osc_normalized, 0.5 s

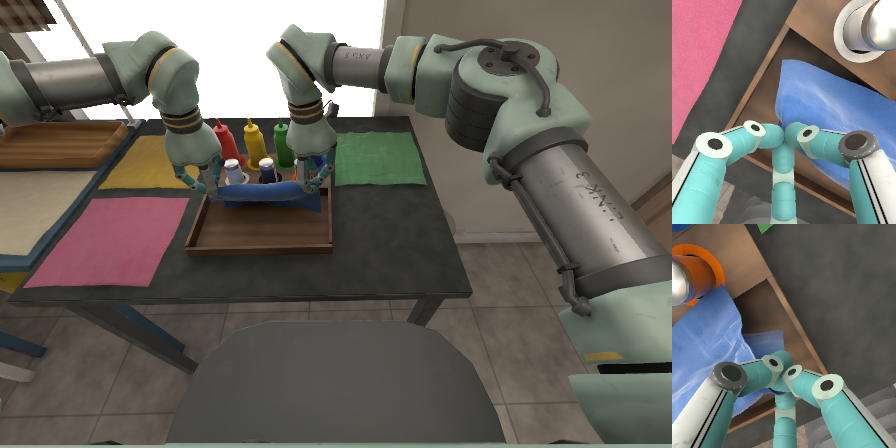R 559 38 110, 0 -9 -100, -85 -53 5, 9, tips 0 -1 146, -14 1 140, -20 13 144. L 536 269 109, 2 9 -100, 90 -43 -2, 2, tips 0 10 145, 7 -5 144, -7 -5 144. Base. Head 0 50. Camera 104 2 511, 64 0 -77, 0 -100 0

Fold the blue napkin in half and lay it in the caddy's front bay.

[-0.193, -0.003, -0.158, 0.000, 0.000, 0.000, 0.84, 0.000, 0.000, 0.000, 0.000, 0.000, 0.000, 0.000, 0.000, 0.000, -0.187, -0.006, -0.156, 0.000, 0.000, 0.000, 1.00, 0.000, 0.000, 0.000, 0.000, 0.000, 0.000, 0.000, 0.000, 0.000, 0.000, 0.000, 0.000, 0.000, 0.000]
